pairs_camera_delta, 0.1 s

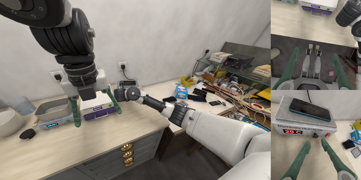R -38 47 772, 20 6 98, 89 -43 -16, 42. L -127 90 322, 0 79 61, 93 -23 29, 124. Head -22 38. Camera 548, 0 -79 -61

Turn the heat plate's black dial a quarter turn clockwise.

R: position x=-2 y=-7 z=+9 rotation rx=+0.1 ry=-0.1 rz=+0.0 | L: position x=+0 y=+0 z=+0
